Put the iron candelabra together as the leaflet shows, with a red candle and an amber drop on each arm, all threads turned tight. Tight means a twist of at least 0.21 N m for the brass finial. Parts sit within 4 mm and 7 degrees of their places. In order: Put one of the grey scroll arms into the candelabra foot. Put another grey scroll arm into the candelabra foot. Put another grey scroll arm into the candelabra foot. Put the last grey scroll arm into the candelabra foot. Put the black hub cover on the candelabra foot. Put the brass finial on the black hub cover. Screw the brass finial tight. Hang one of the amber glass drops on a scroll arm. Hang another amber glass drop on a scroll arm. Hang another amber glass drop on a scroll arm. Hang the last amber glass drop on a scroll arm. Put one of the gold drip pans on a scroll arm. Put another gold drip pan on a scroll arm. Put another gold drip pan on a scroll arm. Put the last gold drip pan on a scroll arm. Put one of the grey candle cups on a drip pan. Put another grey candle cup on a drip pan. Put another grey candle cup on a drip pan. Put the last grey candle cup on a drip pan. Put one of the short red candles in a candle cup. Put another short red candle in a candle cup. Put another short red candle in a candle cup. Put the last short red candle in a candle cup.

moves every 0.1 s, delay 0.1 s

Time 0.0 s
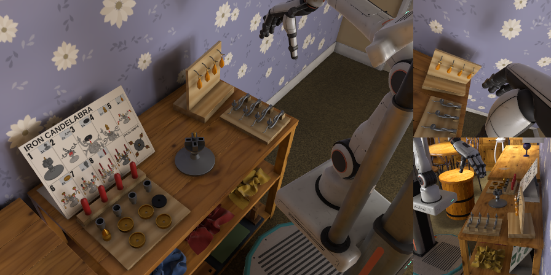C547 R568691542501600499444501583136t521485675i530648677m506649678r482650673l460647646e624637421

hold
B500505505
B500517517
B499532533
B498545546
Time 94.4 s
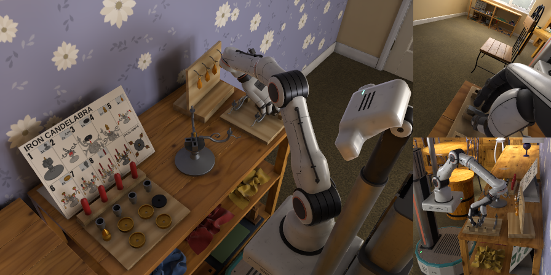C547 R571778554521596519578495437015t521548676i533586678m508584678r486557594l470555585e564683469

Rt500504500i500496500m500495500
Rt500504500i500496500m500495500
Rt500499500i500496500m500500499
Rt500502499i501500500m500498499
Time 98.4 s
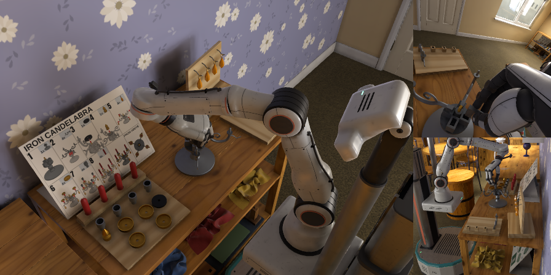C547 R494749479505597522599493508004t521554676i533579677m509579678r486561580l469560572e553664422

hold
hold
hold
hold
R502499501
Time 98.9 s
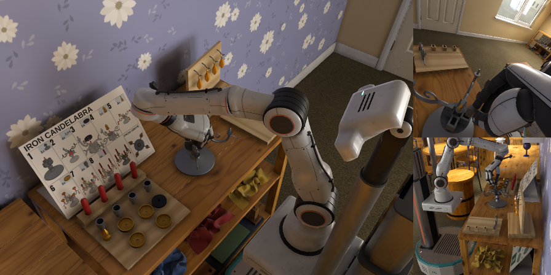C547 R494749478504598522600494508004t521554676i533579677m509579678r486561580l469560572e553664422

hold
hold
hold
R502500500
R501502500500500501500
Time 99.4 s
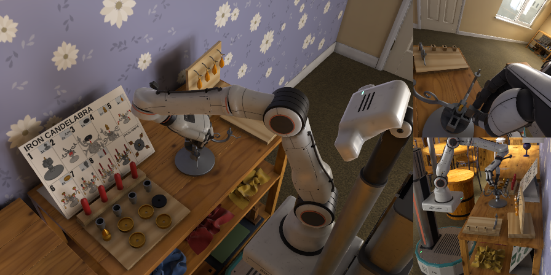C547 R494749479504598522600494508004t521554676i533579677m509579678r486561580l469560572e553664422

R501503500
R501503500500500501500
R501502500
R502502500
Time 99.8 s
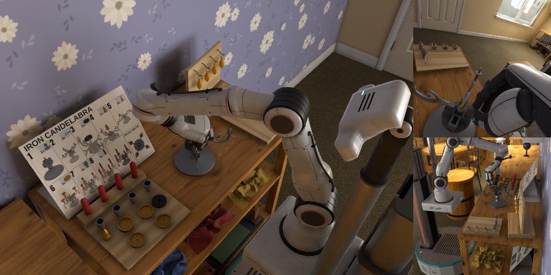C547 R494751479503597522600495508004t521554676i533579677m509579678r486561580l469560572e553664422

R502502500
R501503500
R501504500
R501504500
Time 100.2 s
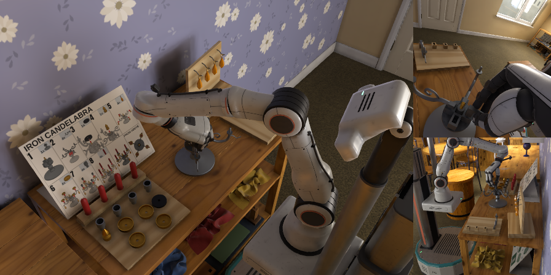C547 R494753479503597522600495508004t521554676i533579677m509579678r486561580l469560572e553664422

R502503500
R502504500
R501504500
R501504500
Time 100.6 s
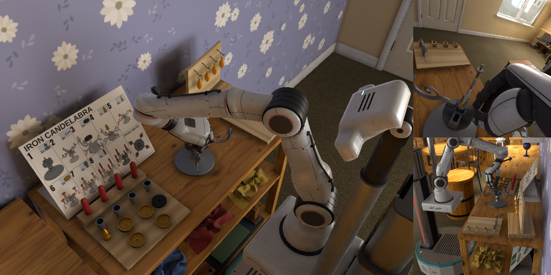C547 R494755479503597522600496508004t521554676i533579677m509579678r486561580l469560572e553664423

R502504500
R502504500
R502503500
hold
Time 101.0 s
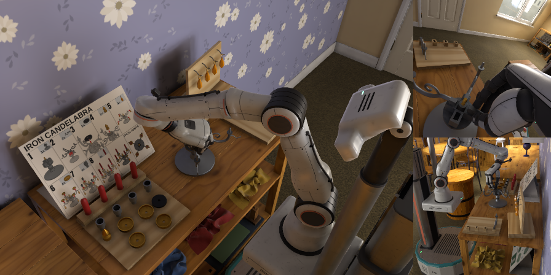C547 R494757479503597522600496508004t521554676i533579677m509579678r486561580l469560572e552665423

Rt504530488m499483491
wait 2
Rt502516495i499493498m499491496
Rt499500500i499500500m499500500
Rt500499500i500501500m500501500
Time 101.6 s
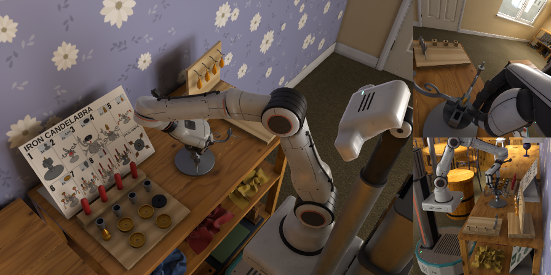C547 R494757479503597522600496508004t521554676i533579677m509579678r486561580l469560572e552665423

R501500500t500499500i500502500m500502500
Rt500499500i500502500m500502500
Rt500498500i500503500m500503500
Rt501494499i500506500m500506499r500497504l501497503
Rt501494499i501504500r500496505l500498504
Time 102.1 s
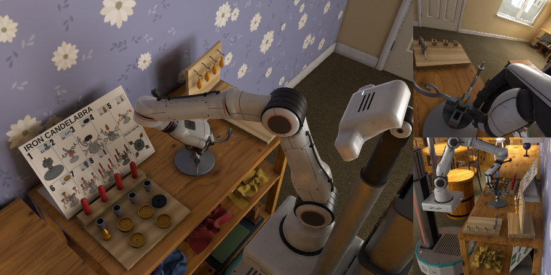C547 R494758479503598522600496508012t521550677i533583677m509583678r486561580l469560573e552665423

Rt500497500r500497509l501497508
Ri500501500r500499507l501499505
R501493500r500500506
R501483500r500500503l501500502
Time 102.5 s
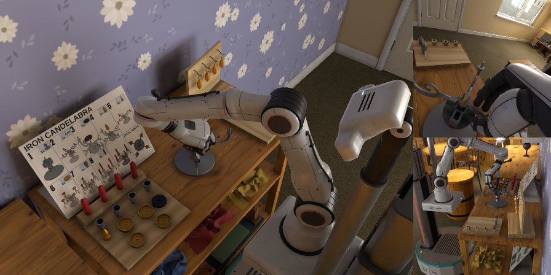C547 R494757479503598522600495508020t521545676i534587677m509587678r486557590l469556580e552665423

R503471503499497501500r500500503l500500502
R507462509498493502500l500500502
R513459519496487504500r500500502l500500502
R520461532494479506500r500500501l501500502
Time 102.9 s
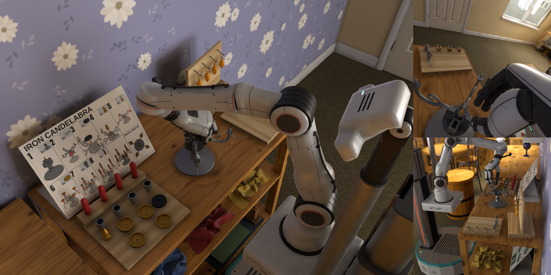C547 R495744482499598520599498516020t521545677i533587677m509587678r486557593l469556583e557663421

R525465540492472506500
R526470543491470504500l501499501
R524477542492471501500
R522482541493471500500
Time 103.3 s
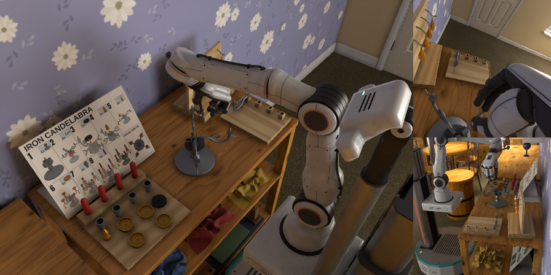C547 R505730498487599502584510554020t521545677i533587677m509587678r486557594l470555584e574658418

R521485540494472499500
R520488540495473497500
R519491539497473496500
R519493539498472496500
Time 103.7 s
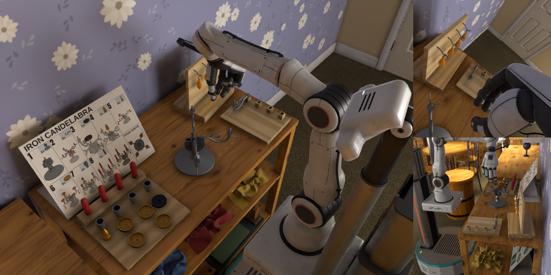C547 R514724514492599485555516582020t521545677i533587677m509587678r486557594l470555585e578657419

R520495539499472495500
R520498540500471494500
R520501540501470493500
R520503540503470493500
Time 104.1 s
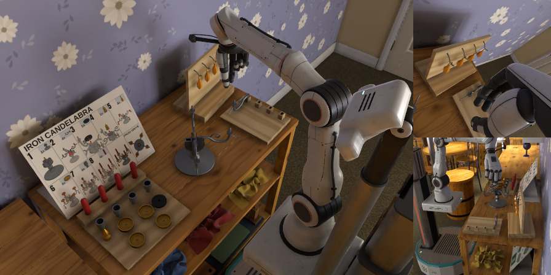C547 R524722531509598481515517597020t521545677i533587677m509587678r486557594l470555585e577658424

R520507539505469494500
R521511539507469495500
R521516537508470496500
R521520534509472497500
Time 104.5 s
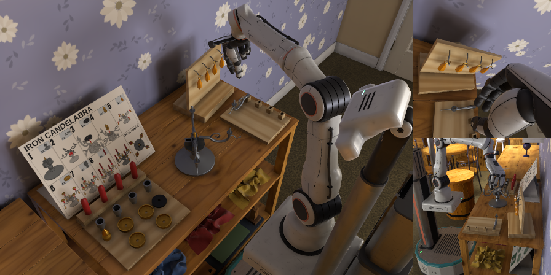C547 R534726549525597495470513594020t521545677i533587677m509587678r486557594l470555585e577659429

R519523530510475499500
R517526526509478500500
R514528521508482501500
R513530518507484502500
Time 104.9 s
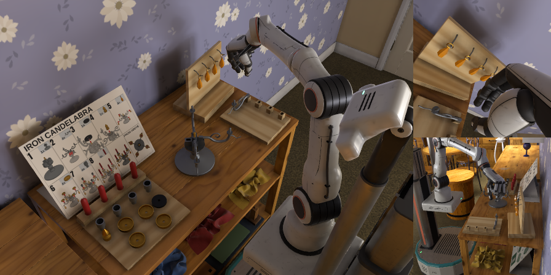C547 R542736563526595515438505578020t521545677i533587677m509587678r486557594l470555585e580660432

R511532515506487502500
R509536513506489502500
R508540510505491502500
R507544507503493502500
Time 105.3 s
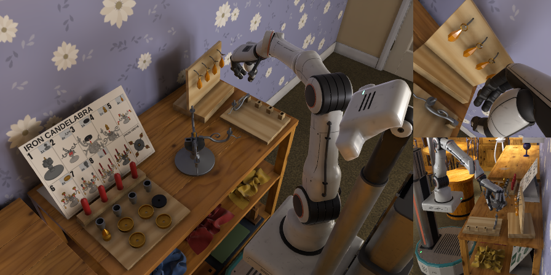C547 R546750570520594528423497564020t521545677i533587677m509587678r486557594l470555585e582661436

R504542505502496502500
R502533502501498501500
R500520499
R500508498
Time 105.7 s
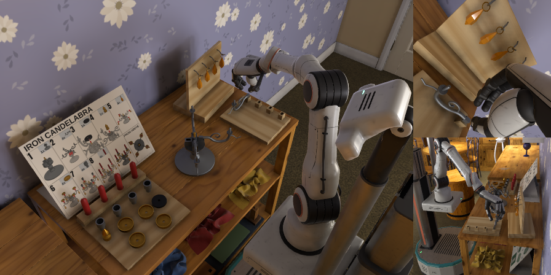C547 R547765572517594531420495560020t521545677i533587677m509587678r486557594l470555585e582663443

hold
R500499499
hold
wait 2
R499499498
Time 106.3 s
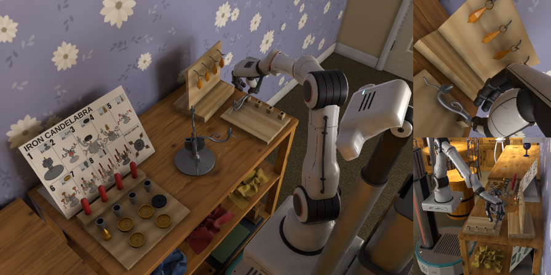C547 R547767572517594531420494560020t521545677i533587677m509587678r486557594l470555585e582664444

hold
R499499499
hold
hold
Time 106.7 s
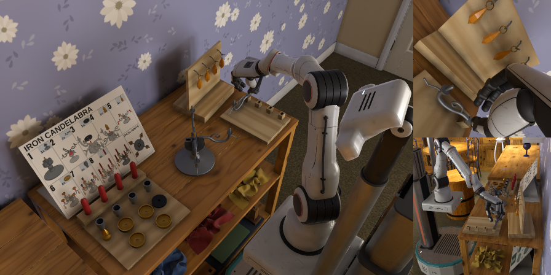C547 R547767572517594531420494560020t521545677i533587677m509587678r486557594l470555585e582663444

R501507499501500501500
R501515499
R501518499
R501517499501500500500
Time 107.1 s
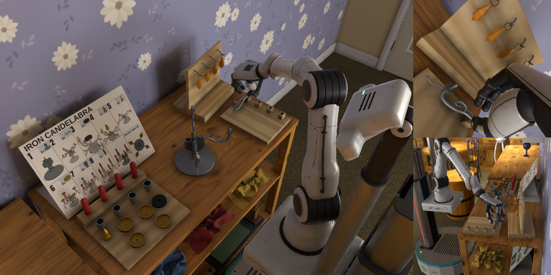C547 R547772572516594532420493560020t521545677i533587677m509587678r486557594l470555585e582664445

R501515499
R501512499
R500506499
hold
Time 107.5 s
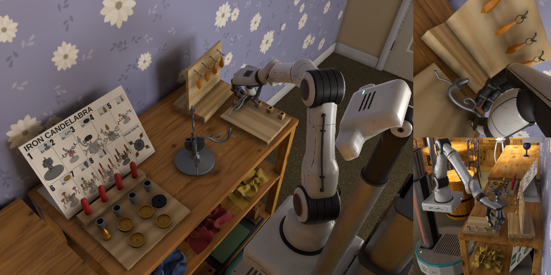C547 R547778572516593532420493559020t521545677i533587677m509587678r486557594l470555585e581665448

hold
Rt500503500i500499500m500498500
Rt500505500i500497500m500496500
Rt500505500m500496500
Rt500504500i500497500m500496500
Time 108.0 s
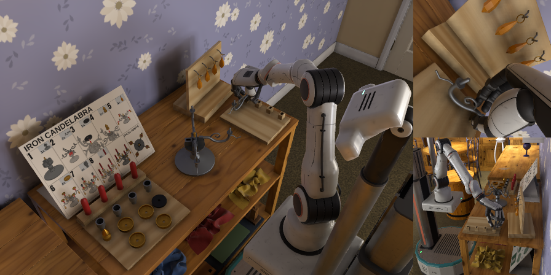C547 R547778572516593532420493559014t521549677i533585678m509584678r486557594l470555585e581665448

Rt500504500i500497500m500496500
Rt500499500i500497500m500496500
Ri500496500m500496500
Rm501500500
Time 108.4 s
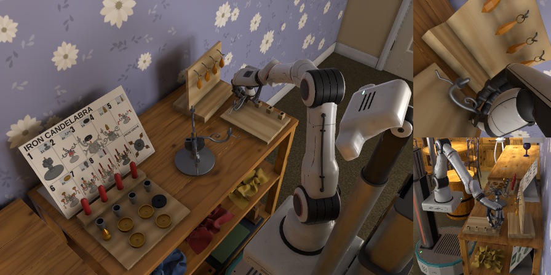C547 R547778572516593532420493559009t521550677i533581678m509580678r486557594l470555585e581665448

Ri500496501
Ri500496500m500501500
Rt500506499i500498499m499497499
Rt502518494i498493496m499492496r500501497l500501497
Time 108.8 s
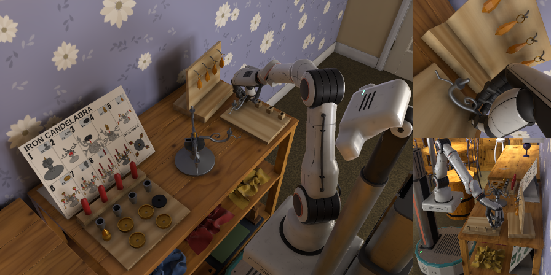C547 R547778572516593532420493559008t521549677i534578679m509580678r486557594l470555585e581665448

Rt503528490i497488495m499487494r500500496l501500496
Rt503531488i497485494m499486493r500500496l501501496
Rr500500496l501501496
Ri497485494m499486493r500500496l501501496
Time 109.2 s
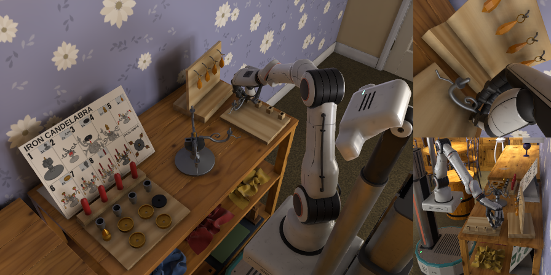C547 R547778572516593532420493559004t521553676i534578678m508578677r486557590l470556580e581665448

Rr500501496l500501497
Rr500501496l500501497
hold
R501498499r499501496l500501497
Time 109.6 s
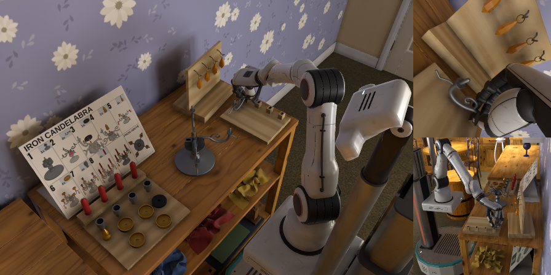C547 R547778572516593532420493560004t521553676i534578678m508578677r486558585l470557576e581665448

R500491499
R500482499
R500475499r500502498l500501498
R498473497
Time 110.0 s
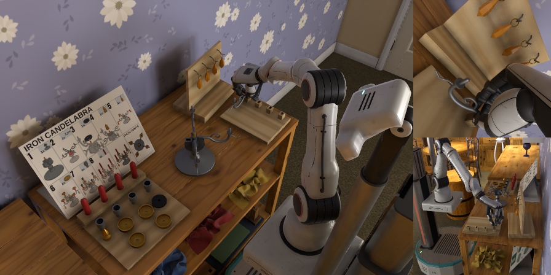C547 R547775572516593532420493559004t521553676i534578678m508578677r486559581l469558573e581665446

R492468489497500501500
R484465479493500503500
R476463470491502503500
R471464463489503501500
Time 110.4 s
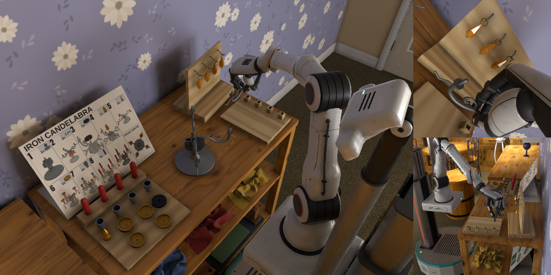C547 R542760566513595527420494560004t521553676i534578678m508578677r486560580l469559572e582662439

R468466460488504500500
R467468458487506499500
R466471458488508497500
R465474458490510495500
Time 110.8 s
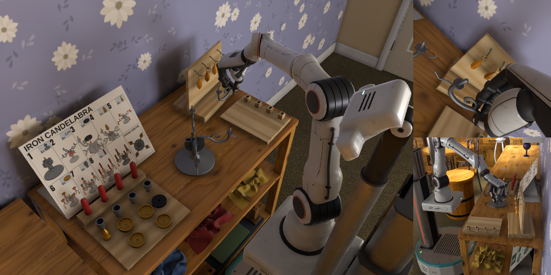C547 R530748550515598512424503565004t521553676i534578678m508578677r486560580l469559572e581659429

R466478459492511494500
R467481460494512494500
R468483461497512494500
R470485462499512494500
